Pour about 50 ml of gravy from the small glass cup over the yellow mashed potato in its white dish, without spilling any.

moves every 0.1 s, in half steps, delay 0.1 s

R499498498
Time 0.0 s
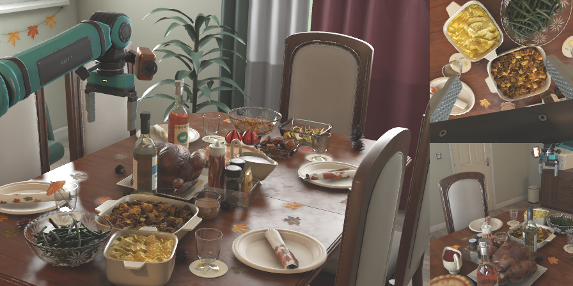C518 R435628655500600500412500548110

R503502503
R509508511502502499500
R520522528506502498500
R532536546509504495500
R547550565512506493500
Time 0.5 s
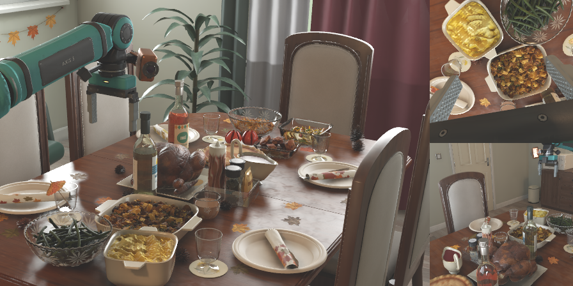C518 R437630658501600501413500549110

R558562581515508490500
R565570589517508489500
R567574592517508489500
R568576594517510489500
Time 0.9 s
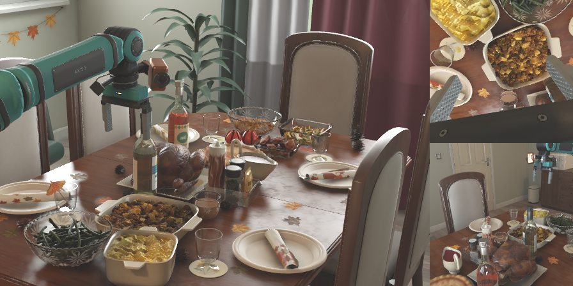C518 R447640671506599509415500553110

R568576594517510489500
R568578594517508489500
R568578594517508489500
R570578593517508489500
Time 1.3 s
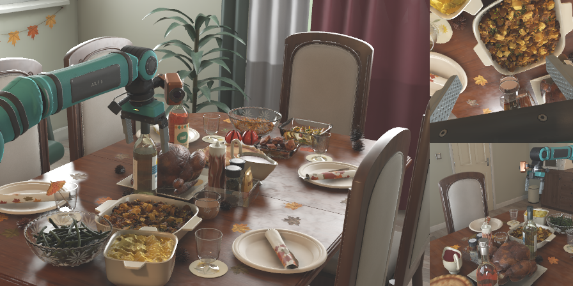C518 R458654687512598517418500557110

R569578591517508489500
R567580589516508487500
R567582589516508487500
R565584589516508487500
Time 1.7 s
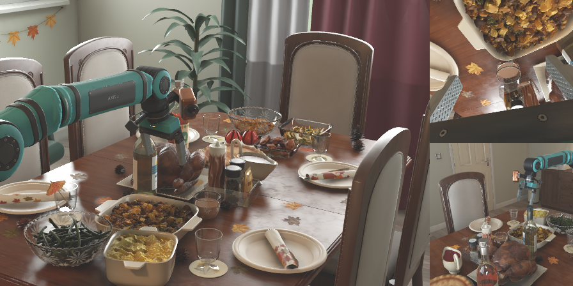C518 R470667702519595524420500561110

R566586588514508489500
R564586585514506489500
R564588585512506490500
R559584579511506491500
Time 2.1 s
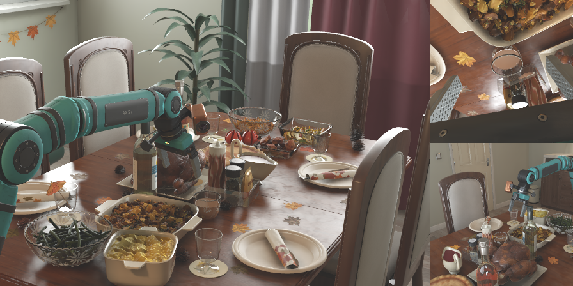C518 R481682716525592530423500564110

R553578568509506492500
R542564551508504494500
R529546536506502495500
R518526522
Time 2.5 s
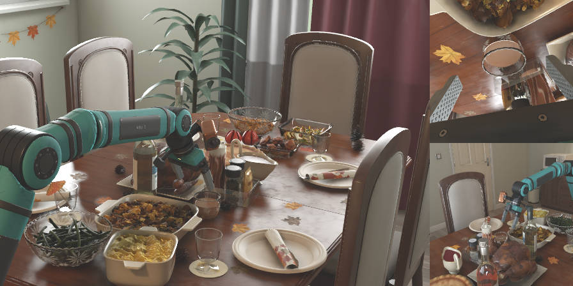C518 R489695727529589534425500566110

hold
R503504503
hold
hold
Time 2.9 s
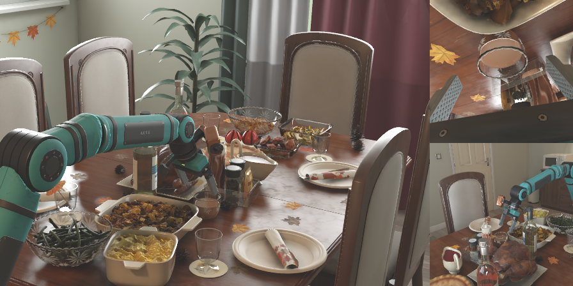C518 R491697729530589535425500566110

hold
hold
hold
R497494497
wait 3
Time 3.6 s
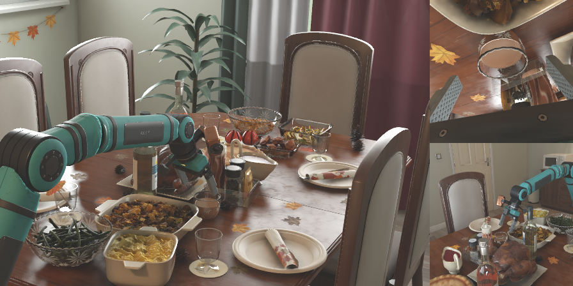C518 R491697729530589535425500566110

hold
R501504502
R505516506
R513536516
R520554522
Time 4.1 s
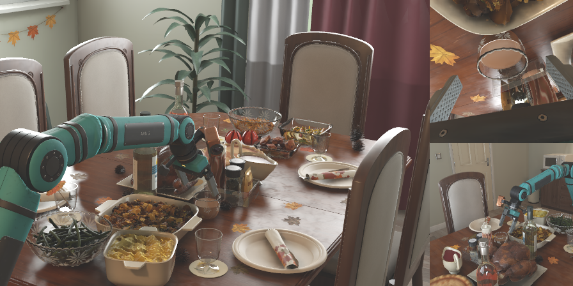C518 R492700730530589535425500566110

R525568528
R527574530
R524566527
R520554522
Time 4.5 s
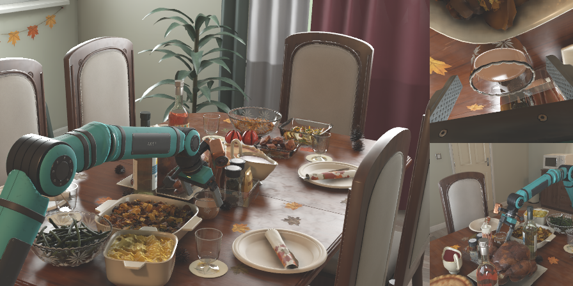C518 R496711735530589534425500566110

R515540516
R510528512
R506516508
hold
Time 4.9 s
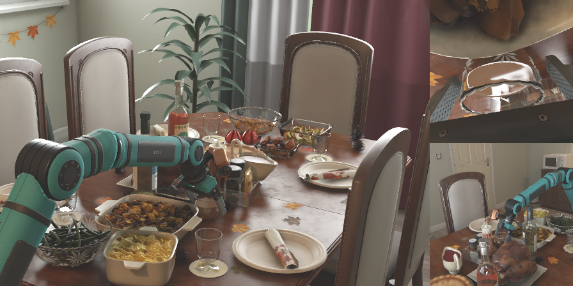C518 R498718738530589535425500566110

hold
R499498498500500500460
R499498498500500500460
R499498498500500500460
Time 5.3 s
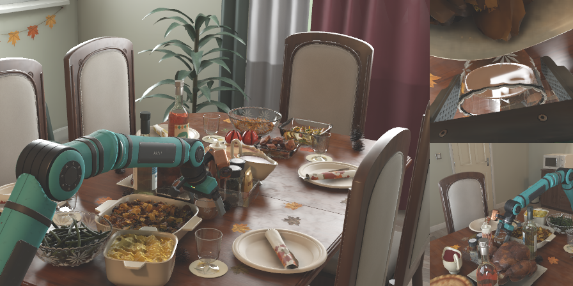C518 R498718738530589535425500566082

R499498498502500499460
R499496498500500500490
R499498498500500500490
R499498498500500500490
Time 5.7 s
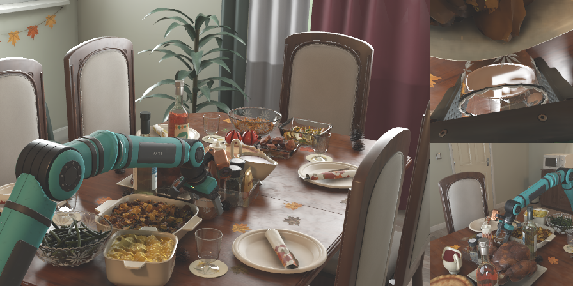C518 R498718738530589535425500566082

hold
hold
hold
hold
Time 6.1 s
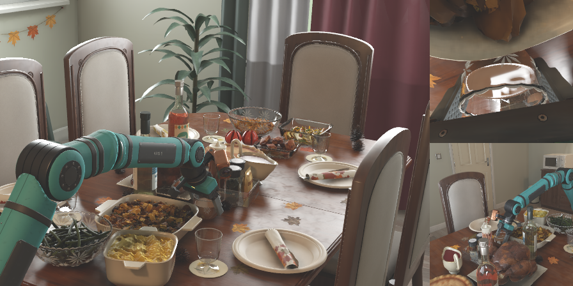C518 R498718738530589535425499566082

R499484498
R499468498
R499438498
R497410497
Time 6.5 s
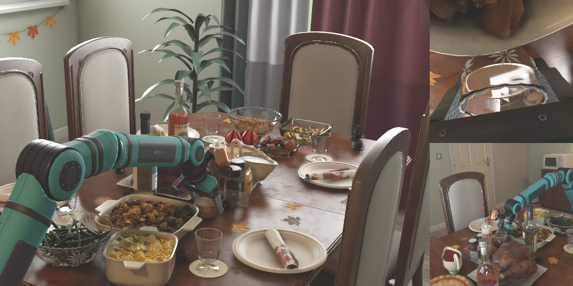C518 R498714738530589535425500566082

R496382495
R493368488
R484368467
R472382440
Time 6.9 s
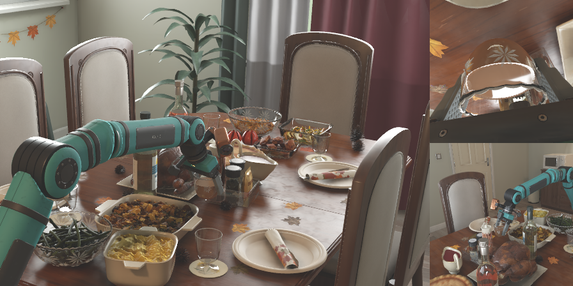C518 R497695736530589535425500566082

R459412412
R449442389
R442472377
R438486373
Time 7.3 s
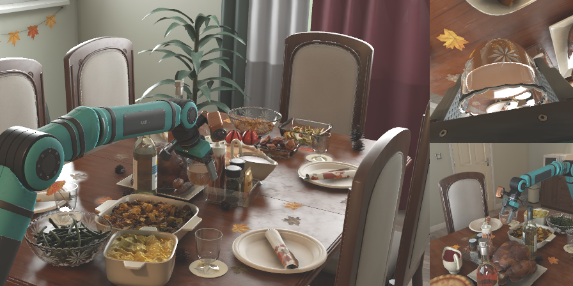C518 R490684720531588535425499566082

R437494371
R438496370
R437496368
R437496368
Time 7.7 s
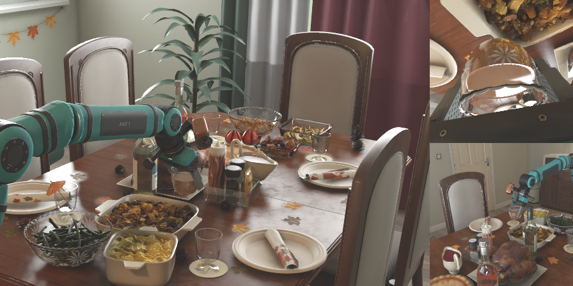C518 R480684699531588536425499566082

R437496368
R438496370
R438496370
R438498370
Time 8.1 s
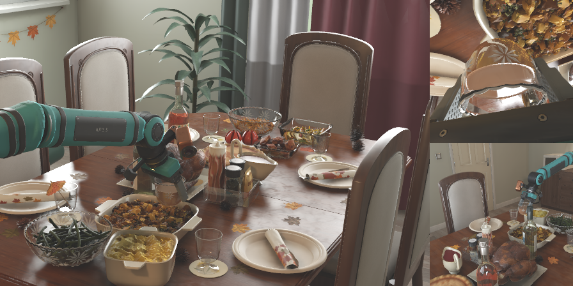C518 R470684678531588535425499566082

R438500370
R438504370
R439510371
R439514374
